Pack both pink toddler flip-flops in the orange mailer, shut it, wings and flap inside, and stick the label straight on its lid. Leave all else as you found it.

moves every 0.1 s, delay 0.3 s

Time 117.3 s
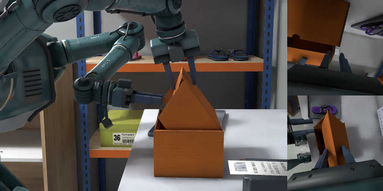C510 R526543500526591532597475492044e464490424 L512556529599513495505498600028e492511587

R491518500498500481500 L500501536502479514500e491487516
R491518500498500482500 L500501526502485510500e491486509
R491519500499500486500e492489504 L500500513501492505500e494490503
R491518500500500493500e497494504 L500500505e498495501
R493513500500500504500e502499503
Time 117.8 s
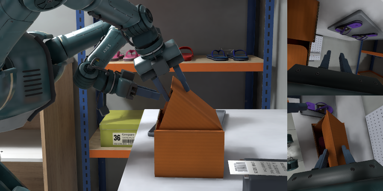C510 R522550501552580530585448493044e458485421 L511556547590534529472492596028e487500591

R495507500500500513500e504504500
R496503500501500515500e505506499
R497502500501500513500
R498501500
R499501500500500503500
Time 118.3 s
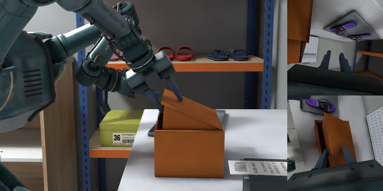C510 R518555501546583530588454492044e458484422 L511556548588535532470491595028e487499591

hold
hold
hold
R498501501500500504521
R496502501501500508500
R495502501501500512500
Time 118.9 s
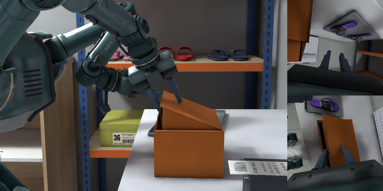C510 R518555501541586531591459492044e459485421 L511556548588535532470491595028e487499591

R493502500501500515500
R492502500501500517500
R492504501501500517500
R493507501501499517500
R494510501501499516500
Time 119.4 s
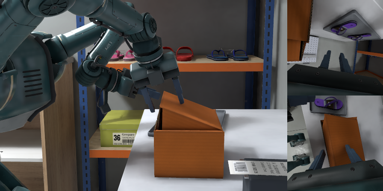C510 R515556501525591532597476492065e462490421 L511556548588535531470491595028e487499591

R497514500501500511500
R499515500
R500513500
R500510500
hold
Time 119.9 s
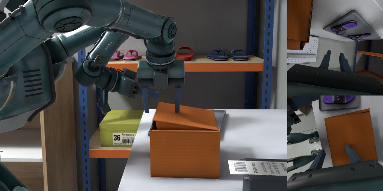C510 R512561501502594534600500492065e467496422 L511556548588535531470491595028e487499591

hold
hold
R500488500e497492502 L503500499502503503500e495491503
R500477502502501500500 L507500498504508506500
R500474510510505501500 L510499496506513509500
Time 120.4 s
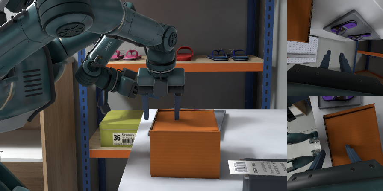C510 R512563501503594534600500492065e468497422 L511556548588535532470491595028e487499591

R499480518520510503500 L512500495508517512500
R500485522527514505500 L513500494509519513500e480489530
R502486521529517506500 L512500494509519513500
R505485516529518507500 L512500494509519513500
R508482512528519507500 L512501495509519514500
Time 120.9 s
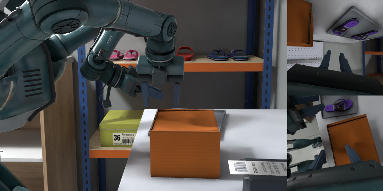C510 R512554506505586551598505482065e465499416 L516556547587545518491478597028e480493602

R510480507527520507500 L512501495509519514500
R512480502527521507500 L511500495509519513500
R515480495526521508500 L511500495509519513500e489497512
R517481489525521509500 L511500496509519513500e491496507
R518482483525523509500 L511500496509519513500
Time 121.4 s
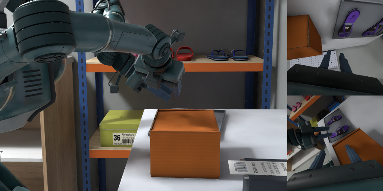C510 R516545513520553583586531459065e460509405 L522556544577563499530465589028e472492614

R519484478524523509500 L511500497509519513500
R519486472523524509500 L511500496509519513500
R519490468522524509500 L510500497509519513500
R518494462522525510500 L509500497509519513500
R517498458521525510500 L509500497509519513500
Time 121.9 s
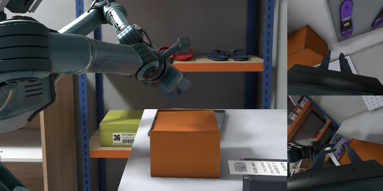C510 R525536504549520585560563451065e452514397 L528556542558580488565463566028e470491615

R515502453520526510500 L510500498510519513500
R512506450519527510500 L510500498510519513500
R508511446518527511500 L510499498509519513500
R503515444517527511500 L510499499509519513500e516504477
R498520441517528511500 L510498499509519513500
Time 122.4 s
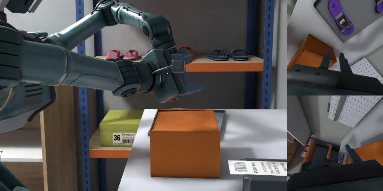C510 R533534483581503558525588461065e443516391 L533556540533594487590473534028e477494609

R493523440516529511500 L510498499509519513500
R487526439514529511500 L508499499507515510500
R481527441513529511500 L506499500506511507500
R481523452510524509500 L503499500503506504500
R484517465507518507500 L501500500
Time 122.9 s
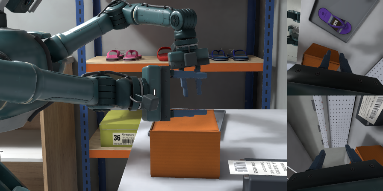C510 R532544453599509514493599486065e432522386 L538555539507600496600493499028e485497597

R492509482503509504500
R497503494501503501500
hold
hold
hold
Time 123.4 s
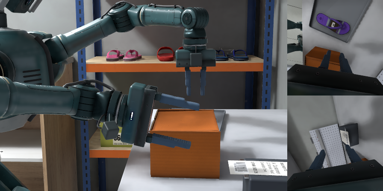C510 R524553434597521485479598503065e426526384 L539555539502600499600498492028e486498594

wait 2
R504506500500500498465e506497502
R508513500499500496500
R513522500499500494500
R516528500499500492500
R517532500499500491500e526520508
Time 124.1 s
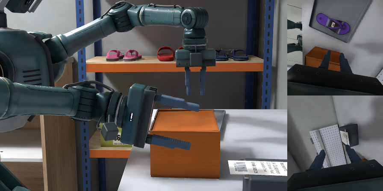C510 R525554434597519485481598503059e429525384 L539555539502600499600498492028e486498594

R517530501498500491500
R517525500499500492500
R519518500499500494500
R521510498
R522503497
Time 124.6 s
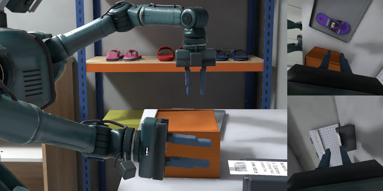C510 R534568434599504484496600501030e441533388 L539555539502600499600498492028e486498594

R518500497500500500500
R513500498
R507500499
hold
hold
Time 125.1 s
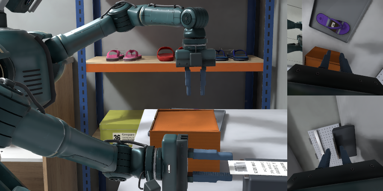C510 R544572433599500484500600500030e447535392 L539555539502600499600498492028e486498594

hold
R500500500500500500470
hold
hold
hold
hold
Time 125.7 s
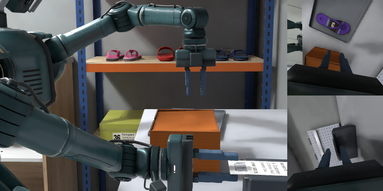C510 R545572433599500484500600500025e447535392 L539555539502600499600498492028e486498594

hold
R499499500
R499493500
R497485501
R494475503e493488495
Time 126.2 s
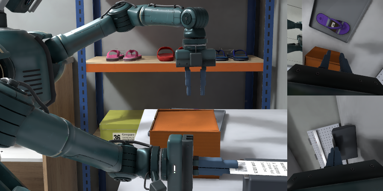C510 R545572433599500484500600500000e447535392 L539555539502600499600498492028e486498594

R490469508e492486494
R483470517500499502500e493486496 Le499499500
R475472526501499504500
R469476533501498505500
R468477536500498504500
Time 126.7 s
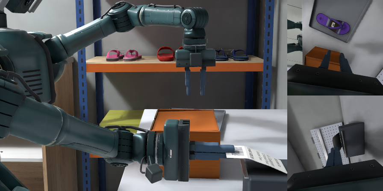C510 R542561435599501485499600500000e444530390 L539555539502600499600498492028e486498594

R471481539500499504500
R475486543500499504500e529487518
R482492548500499503500e541487528
R487497552500499502500
R491500554
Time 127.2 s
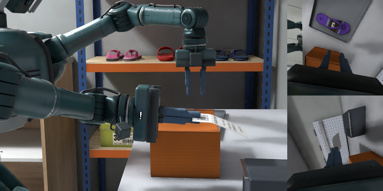C510 R527550453599509487491600501000e449524393 L539555539502600499600498492028e486498594

R491501555501500501500e548501553
R492502555501500502500e543501557
R492502553e535504556
R493502544500499501500e525504547
R495502532
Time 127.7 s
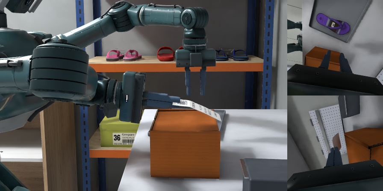C510 R520549484598513488487599502000e474523417 L539555539502600499600498492028e486498594

R498499517
R499501506
hold
hold
R500503500 L500500491500500500472
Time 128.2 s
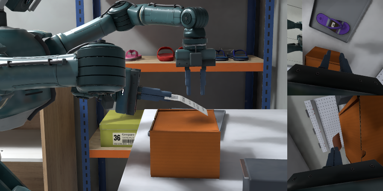C510 R518549498598514489486599502000e482524432 L539555539502600499600498492028e486497594

R500507501 L500500481500501499500
R500512501 L500500467
R500514502500501500500 L500500459500501500500
R500515502 L499501455501501500500e506503460
R500516502 L499501455500502500500e504502459
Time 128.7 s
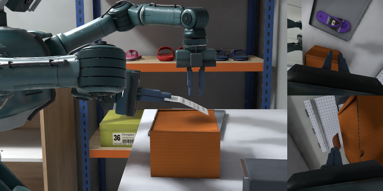C510 R518551498598514489486599502000e482526433 L539555534503600499600497491009e487498589

R500513501500501500500 L499500455500502500500
R500509501 L499501455
L499505460500501500500
L500507469
L499511478
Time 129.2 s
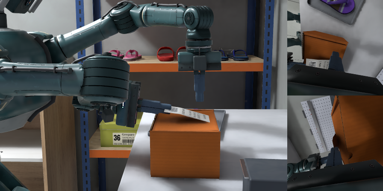C510 R518559499598514488486599502000e483531436 L538556509502600500599498488000e490500567

R500500500 L499514485
L499514490e500504492
L499510493
L500504496
L500502499
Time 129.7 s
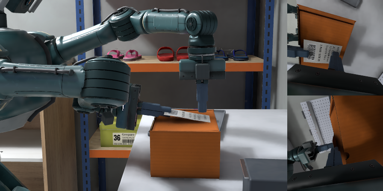C510 R518559499598514487486599502000e483531436 L537561498502600500599498488000e490505557

hold
hold
hold
L500501500
L500502500
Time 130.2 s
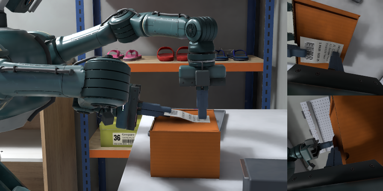C510 R518559499598514488486599502000e483531436 L537563497502600500599498488000e490505556

L500503500
L500503500
L500503500
hold
hold
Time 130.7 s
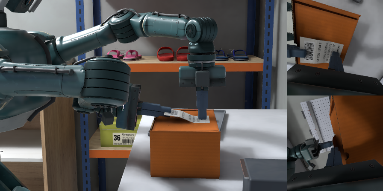C510 R518559499598514488486599502000e483531436 L537563497502600500599498488000e490506556

L500504500500501500500
hold
L500503500
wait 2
R500500500500500500512
hold
R500500500
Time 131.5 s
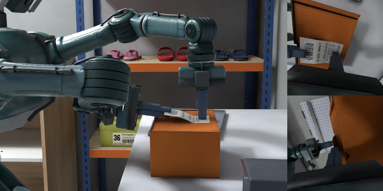C510 R518559499598514488486599502000e483531436 L537563497503600499599497487000e490506556

hold
R497500500
R492499501e502488507
R485498502e503458523
R482497498e500436530
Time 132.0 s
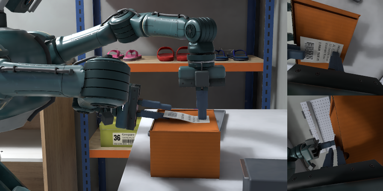C510 R517559499598514487486599502012e483531436 L537563496503600499599497487000e490506556

R489496484500500499500e493445515
R502497468500501497500e489469488
R511498457500501496500e486484468 L500500501
R514499456499500496500 L498495501
R514498455499500495500 L490492502
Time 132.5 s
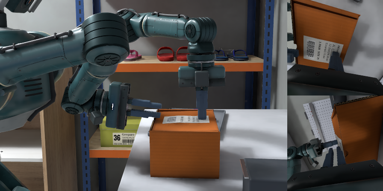C510 R512558493599511488489599502012e481509442 L537563496503600499599497487000e490506556

R513498456500500496500e478504450 L477494503
R513499455500500496500e472516440 L474501504
R512500454500500496500e465524438 L482508502
R509500454e456528440 L492511501
R505499454e447526443 L497509500
